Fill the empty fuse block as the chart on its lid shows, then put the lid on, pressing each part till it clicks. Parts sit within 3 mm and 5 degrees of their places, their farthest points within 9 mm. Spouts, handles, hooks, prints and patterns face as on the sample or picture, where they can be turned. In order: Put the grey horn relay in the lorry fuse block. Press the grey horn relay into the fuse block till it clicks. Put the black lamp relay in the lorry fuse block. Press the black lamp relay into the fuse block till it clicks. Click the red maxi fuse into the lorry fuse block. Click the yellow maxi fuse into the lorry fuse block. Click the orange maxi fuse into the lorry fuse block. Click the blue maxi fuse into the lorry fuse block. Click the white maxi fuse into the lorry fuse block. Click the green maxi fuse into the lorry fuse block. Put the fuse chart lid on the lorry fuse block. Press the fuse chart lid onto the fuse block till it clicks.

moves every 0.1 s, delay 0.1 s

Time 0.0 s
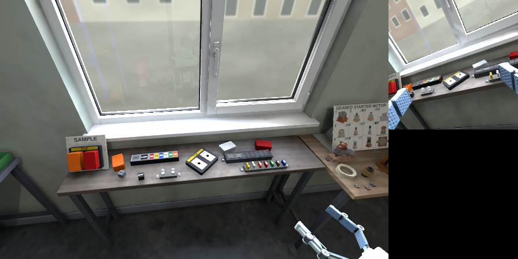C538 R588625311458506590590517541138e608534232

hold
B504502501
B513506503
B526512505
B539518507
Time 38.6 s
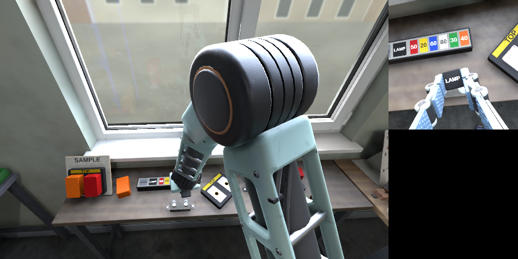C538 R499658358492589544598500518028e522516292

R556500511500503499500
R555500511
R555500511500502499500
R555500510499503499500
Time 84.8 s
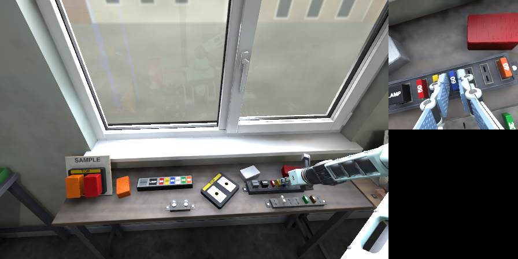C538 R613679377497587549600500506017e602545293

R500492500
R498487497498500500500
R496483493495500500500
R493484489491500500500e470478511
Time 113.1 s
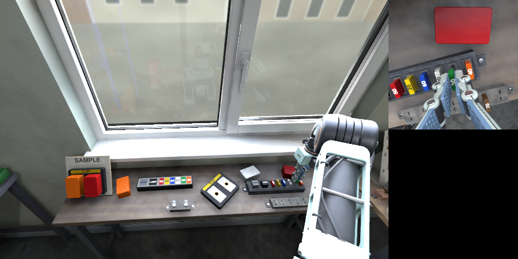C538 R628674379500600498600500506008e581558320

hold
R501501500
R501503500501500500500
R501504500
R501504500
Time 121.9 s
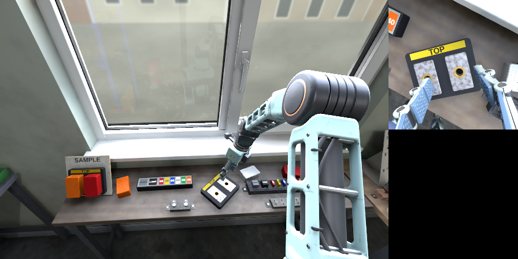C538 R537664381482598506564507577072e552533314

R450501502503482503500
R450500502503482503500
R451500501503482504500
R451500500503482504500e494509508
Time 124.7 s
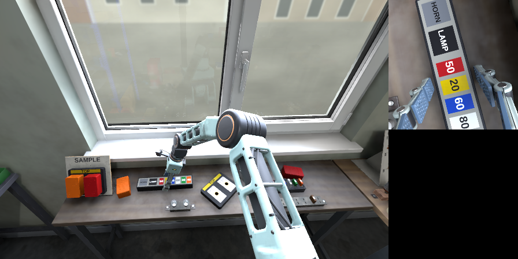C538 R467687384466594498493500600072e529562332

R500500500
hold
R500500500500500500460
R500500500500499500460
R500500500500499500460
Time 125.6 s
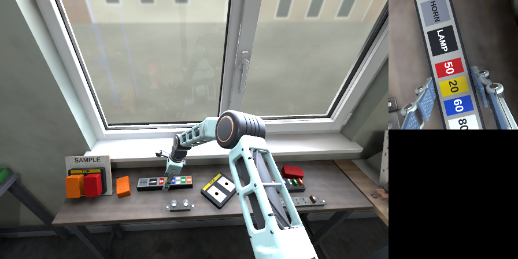C538 R467687384466594497492500600057e529562332

R500494499
R500486499
R500474499
R502463498
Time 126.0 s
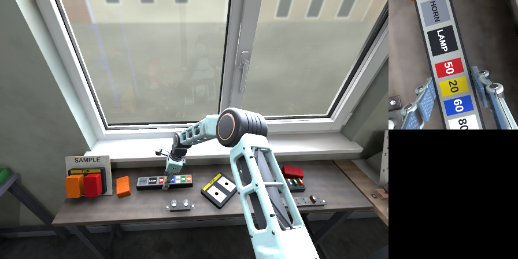C538 R467681384466594498492500600057e529558330

R509457497
R518458497499500500500
R531469498
R543480498
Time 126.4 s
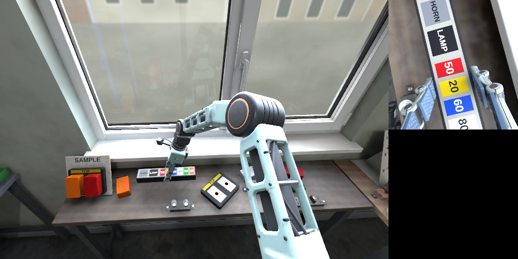C538 R475664383466594498493500600057e535545324

R551491498e535488493
R554498499e536493494
R555501499e533495494
R554501499e531495492
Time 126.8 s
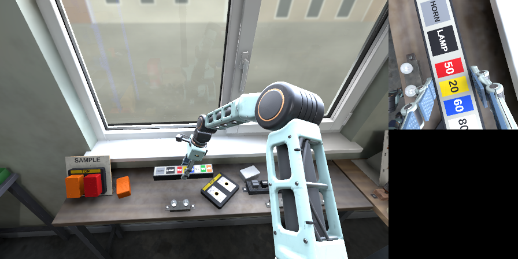C538 R497662382466594497492500600057e550541321

R554500499500501499500e530496492
R554500499
R554500498
R555500498
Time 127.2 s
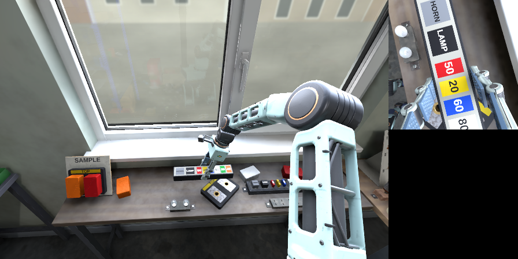C538 R520662381466594498493500600057e563540317

R554500499
R554500499
R555501499
R553500498e525506491
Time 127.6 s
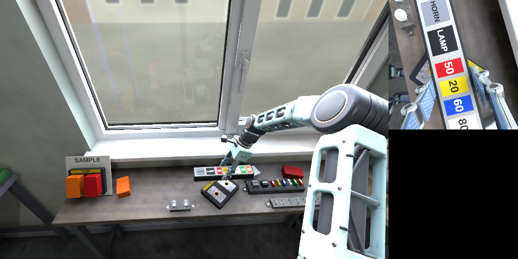C538 R546662380466594497493500600057e573541313

R554500499e525507491
R554500499e523508492
R554500499e522509492
R554500498
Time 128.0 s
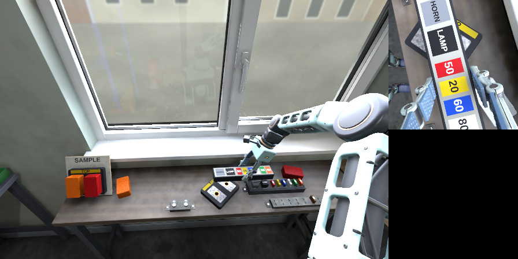C538 R567662380466594497493500600057e584544310

R554500498500501499500
R554500499
R553501499
R551503499
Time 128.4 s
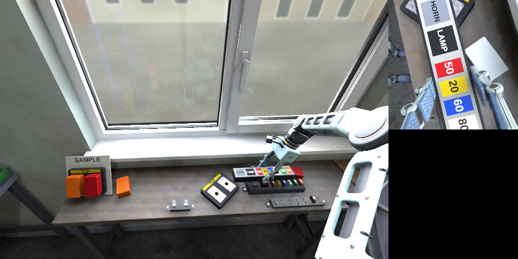C538 R590662379466594498494500600057e592550308

R545510498
R536517499
R523523500
R511525500e508520502
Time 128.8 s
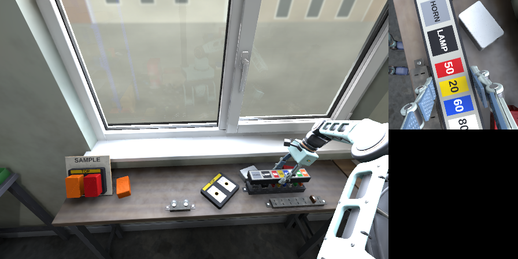C538 R606668378466594497494501600057e598561309

R503521501
R501515501
R500508500
hold
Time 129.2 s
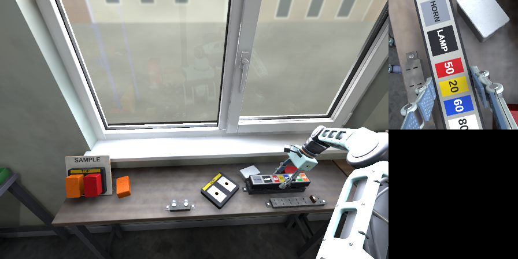C538 R607675378466594498494500600057e599565310

hold
R498501500
R497502501501500501500
R497503500
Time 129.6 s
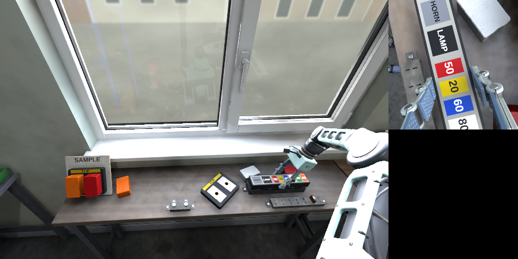C538 R606676378466594498494500600057e599565310

R499504500
R500503500
hold
hold
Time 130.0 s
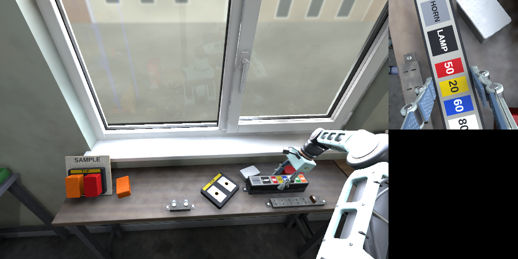C538 R606677378466594499494499600057e600566310

hold
R500501500
R500503500
R500504500
R500505500
R500505500
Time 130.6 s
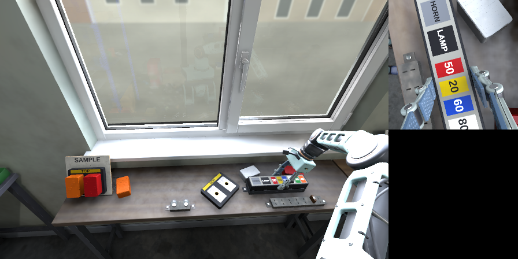C538 R606678378466594498494500600057e600567310

hold
hold
R500504500500500500515
hold
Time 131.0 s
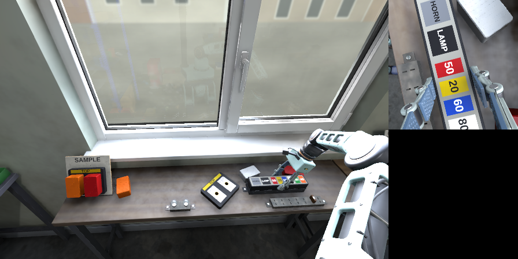C538 R606679378466594498494500600061e600567311

hold
hold
R500496500
R500492500
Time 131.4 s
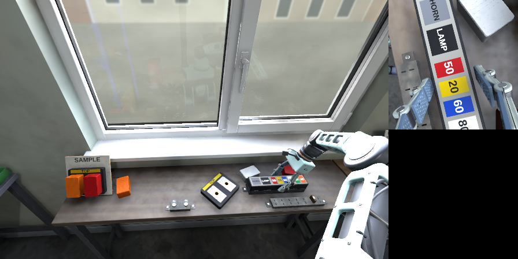C538 R606679378465594498494500600072e600567310

R500485500
R499479500
R497479500
R494485499499500500500
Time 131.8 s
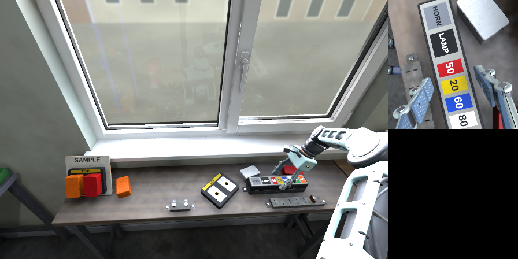C538 R605671378466594498494500600072e599562309

R493492500
hold
hold
hold
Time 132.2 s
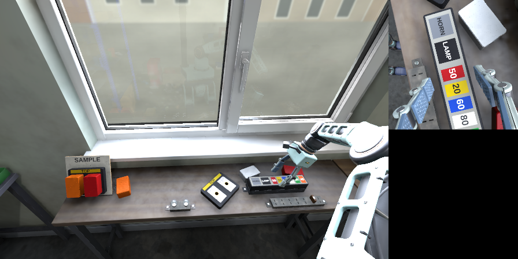C538 R604669378466594497494501600072e598560309

R500500500500500500460
R500500500500500500460
R500500500500500500460
R500500500500500500460
